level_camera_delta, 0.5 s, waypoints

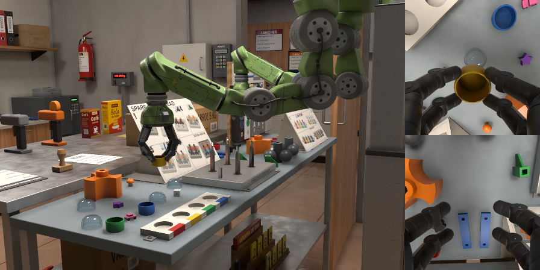R 165 200 1812, 0 100 0, -49 0 -87, 49, tips 18 -33 147, 18 32 147, -18 32 147, -18 -32 147. L -132 244 1206, 0 100 -1, -94 -1 -34, 25, tips 19 21 146, 18 -21 146, -18 -20 146, -18 21 146. Base. Camera 1241, 0 15 99, 100 2 0

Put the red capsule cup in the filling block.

R500500501500500500501t500500500i500500500m500500500r500500500 L500500500500500500485t500492497i500513495m500513495r500487495 B509435500
